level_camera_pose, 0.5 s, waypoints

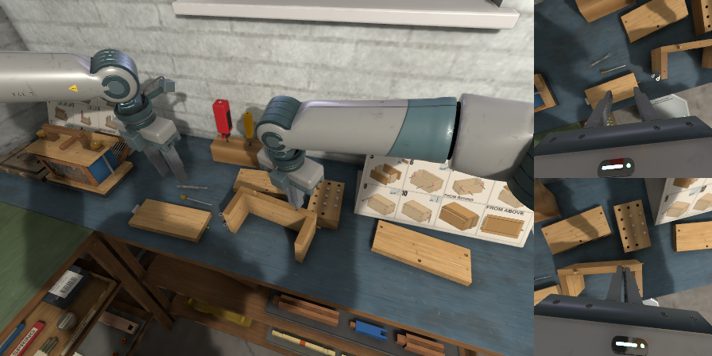R 50 491 413, 14 97 19, 77 2 -64, 6. L -250 441 471, 6 99 11, 89 0 -46, 50. Base. Camera 636, -3 70 71, 100 4 0
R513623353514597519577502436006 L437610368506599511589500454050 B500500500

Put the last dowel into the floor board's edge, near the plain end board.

R513625353513597519577502436000
